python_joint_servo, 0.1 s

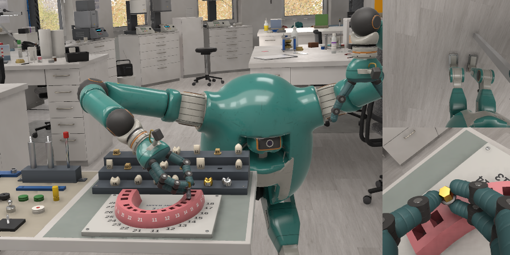R joints 132 102 -102 104 143 -38 56, 595 -264 83, 47 67 -58, 69 -68 -23, 7, tips 0 -13 145, 12 12 146, -12 11 146. L joints 140 70 -67 89 -66 115 -32, 499 199 208, 0 0 -100, 0 -100 0, 126, tips 0 75 145, 12 -74 147, -12 -74 147. Torso joints 314. Base. Camera 1867 -270 510, -97 2 -22, 3 100 -4
right.servo_j([2.302, 1.780, -1.781, 1.807, 2.503, -0.658, 0.977])
right.gripper.move(0.007)
right.move_thumb(0.000, -0.013, 0.145)
right.move_index(0.012, 0.012, 0.146)
right.move_middle(-0.012, 0.011, 0.146)
left.servo_j([2.442, 1.216, -1.170, 1.557, -1.155, 2.014, -0.557])
left.gripper.move(0.126)
left.move_thumb(0.000, 0.075, 0.145)
left.move_index(0.012, -0.074, 0.147)
left.move_middle(-0.012, -0.074, 0.147)
torso.move(0.314)
base.move(0.000, 0.000, 0.000)

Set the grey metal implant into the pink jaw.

right.servo_j([2.278, 1.777, -1.783, 1.810, 2.517, -0.639, 0.953])
right.gripper.move(0.000)
right.move_thumb(0.000, -0.008, 0.143)
right.move_index(0.012, 0.007, 0.144)
right.move_middle(-0.012, 0.006, 0.144)
